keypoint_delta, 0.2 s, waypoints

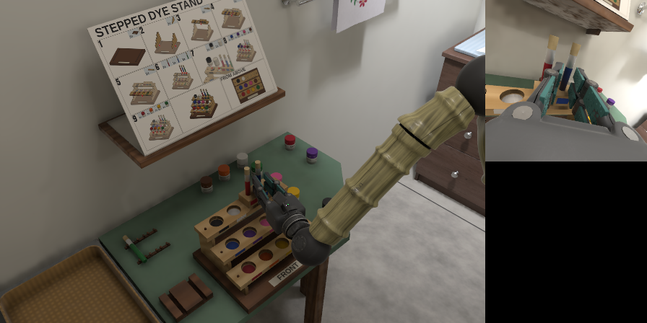R 20 786 863, -43 0 90, 90 -1 43, 21. Base. Camera 976, -3 63 77, 100 4 0

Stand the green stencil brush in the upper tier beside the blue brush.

R499492480501507501501506501 B500500500
